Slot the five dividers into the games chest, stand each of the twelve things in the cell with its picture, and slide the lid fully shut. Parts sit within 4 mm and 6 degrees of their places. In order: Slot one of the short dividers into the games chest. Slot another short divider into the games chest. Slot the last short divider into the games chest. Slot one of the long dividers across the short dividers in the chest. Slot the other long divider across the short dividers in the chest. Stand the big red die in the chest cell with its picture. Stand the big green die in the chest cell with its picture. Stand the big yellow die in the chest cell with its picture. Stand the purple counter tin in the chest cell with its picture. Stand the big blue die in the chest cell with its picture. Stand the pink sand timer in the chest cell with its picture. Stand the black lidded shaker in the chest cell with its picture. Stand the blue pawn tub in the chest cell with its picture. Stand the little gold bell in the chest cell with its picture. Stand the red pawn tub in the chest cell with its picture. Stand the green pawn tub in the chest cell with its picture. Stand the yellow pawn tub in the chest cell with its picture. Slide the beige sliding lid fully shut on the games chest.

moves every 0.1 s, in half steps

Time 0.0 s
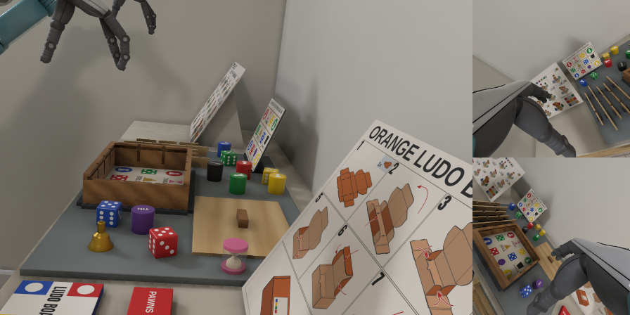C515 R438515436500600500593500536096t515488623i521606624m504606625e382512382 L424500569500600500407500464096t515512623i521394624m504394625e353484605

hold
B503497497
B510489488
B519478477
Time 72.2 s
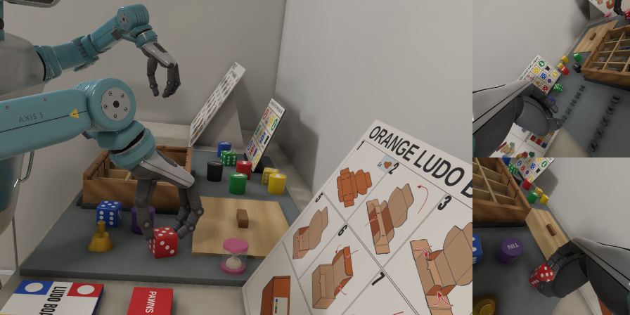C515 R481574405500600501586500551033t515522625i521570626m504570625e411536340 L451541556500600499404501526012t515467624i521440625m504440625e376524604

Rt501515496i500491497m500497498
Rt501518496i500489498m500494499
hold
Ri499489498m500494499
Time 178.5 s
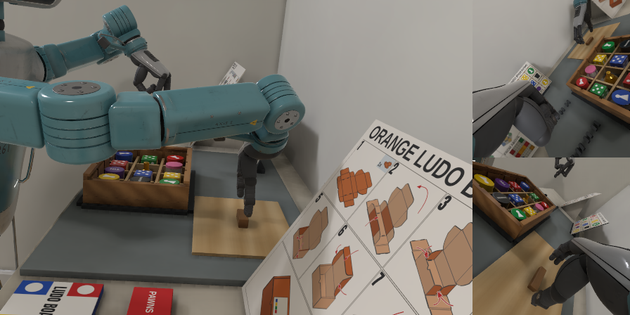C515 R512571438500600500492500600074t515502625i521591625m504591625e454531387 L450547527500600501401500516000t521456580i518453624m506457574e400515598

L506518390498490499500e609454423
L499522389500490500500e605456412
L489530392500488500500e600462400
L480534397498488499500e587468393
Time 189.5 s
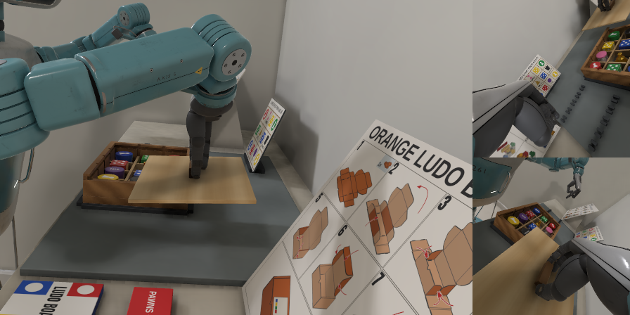C515 R488552424500600500493500600042t516516624i522577626m504569625e438524360 L451541556499600500403499526000t521456580i518452625m506457574e378524604

R419498451e434504435
R419500451
R422504453500502503500
R434526461
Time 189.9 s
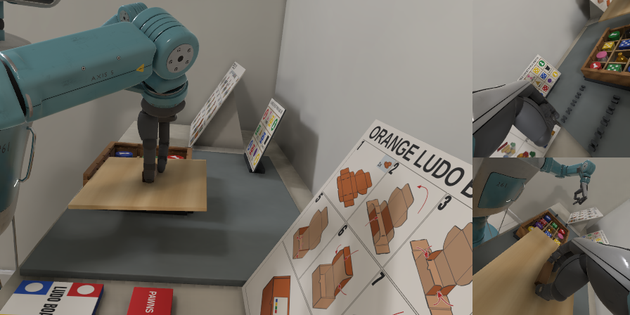C515 R471553414499600500494500600042t516516624i522577626m504569625e424526347 L451541556500600500403500526000t521456580i518452625m506457574e378524604

R451544471
R474554484
R491550495
R500534500
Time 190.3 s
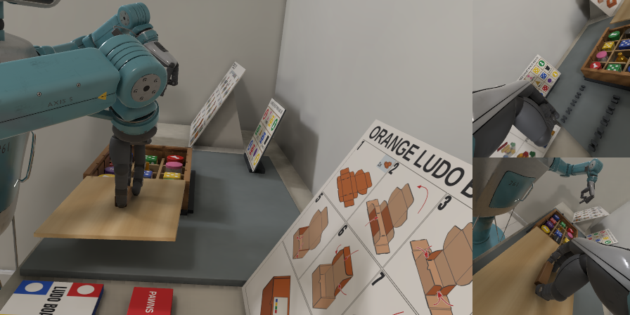C515 R464563410498600500494500600042t516516624i522577626m504569625e416529342 L451541556499600500403500526000t521456580i518452625m506457574e378524604

R503516500
hold
hold
hold
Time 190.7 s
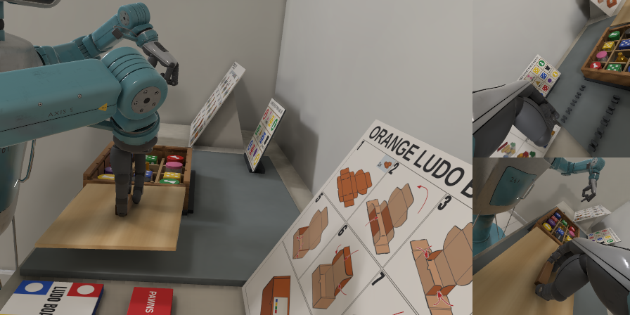C515 R464565410498600500494500600042t516516624i522577626m504569625e416530342 L451541556500600500403500526000t521456580i518452625m506457574e378524604

hold
hold
hold
R501494506501498506500
R500492510501498508500
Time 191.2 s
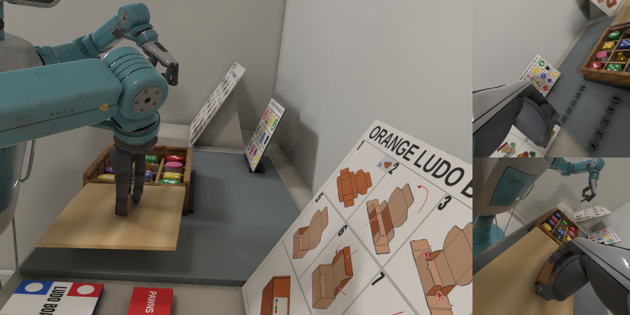C515 R464565410497600500494500600042t516516624i522577626m504569625e417530343 L451541556500600500403500526000t521456580i518452625m506457574e378524604

R501494508499498507500
R500496503500498503500
hold
hold
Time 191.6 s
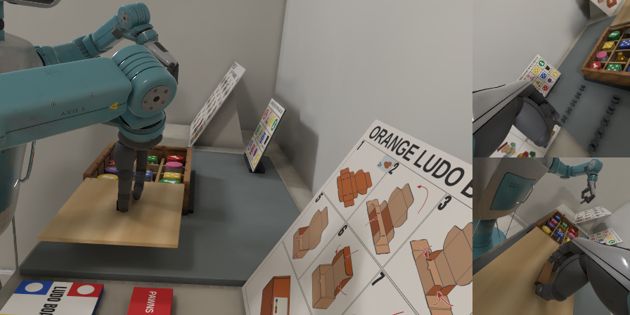C515 R464564411494600500492499600042t516516624i522577626m504569625e419530344 L451541556500600500403500526000t521456580i518452625m506457574e378524604

hold
R501502506502500501500
R500502510
R498502512502500501500
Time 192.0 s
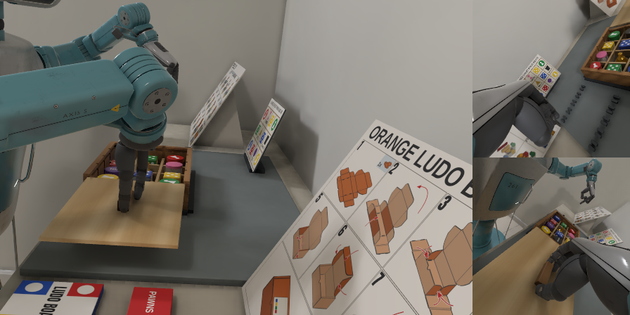C515 R464564412493600501492498600042t516516624i522577626m504569625e419530344 L451541556499600500403499526000t521456580i518452625m506457574e378524604

R498500509
R498498509
R500498510
R500498510
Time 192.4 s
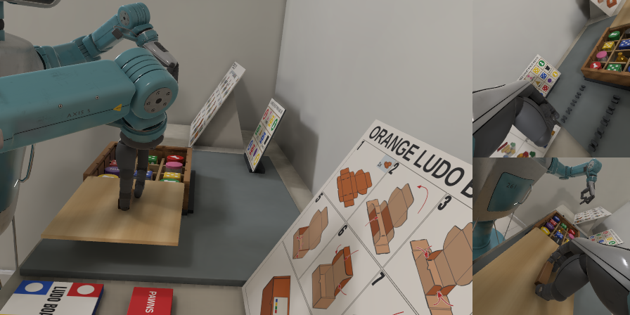C515 R464564414493600501492498600042t516516624i522577626m504569625e420530344 L451541556500600500403500526000t521456580i518452625m506457574e378524604

R501498508
R501498506
hold
hold
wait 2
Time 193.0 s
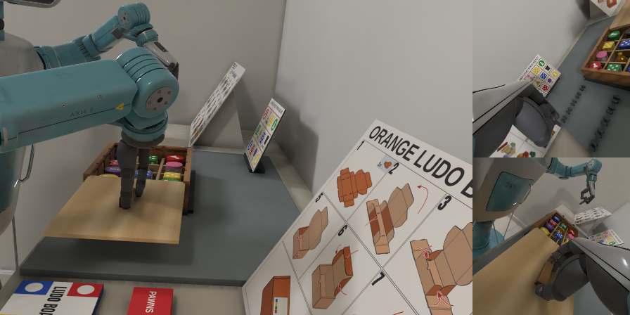C515 R464564415493600501492498600042t516516624i522577626m504569625e421530345 L451541556500600500403500526000t521456580i518452625m506457574e378524604

R498500512
R497502523
R496502528502500501500
R496500528
